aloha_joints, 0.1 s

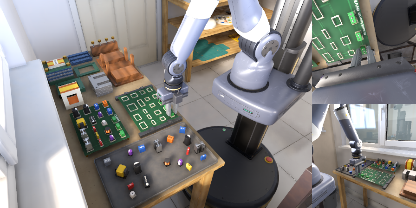R joints 23 41 114 -1 25 80, 365 -129 37, 0 -1 -100, -98 20 -1, 19. Torso joints 487. Base. Camera 832 337 655, -48 -58 -66, -76 65 -2
[0.393, 0.709, 1.996, -0.021, 0.429, 1.403, 0.17, 0.487, 0.000, 0.000, 0.000]

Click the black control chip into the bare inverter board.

[0.392, 0.683, 1.996, -0.020, 0.455, 1.402, 0.17, 0.487, 0.000, 0.000, 0.000]
